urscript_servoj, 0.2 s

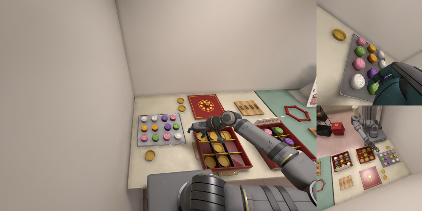R joints 108 71 87 129 -45 51 -57, 354 -79 113, 1 1 -100, 49 87 1, 41, tips 13 3 104, 13 75 106, 5 37 62. Torso joints 581. Base. Head -5 48. Camera 18 152 732, 67 -5 -74, -8 -100 0
servoj([1.8916, 1.2431, 1.5250, 2.2531, -0.7838, 0.8906, -0.9949])
rq_move(127)
set_thumb([0.013, 0.003, 0.104])
set_index([0.013, 0.075, 0.106])
set_middle([0.005, 0.037, 0.062])
set_torso([0.581])
set_base([0.000, 0.000, 0.0000])
set_head([-0.0805, 0.8301])

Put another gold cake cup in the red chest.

servoj([1.8094, 1.2050, 1.5470, 2.3792, -0.7916, 0.8160, -0.9358])
set_head([-0.0826, 0.8300])
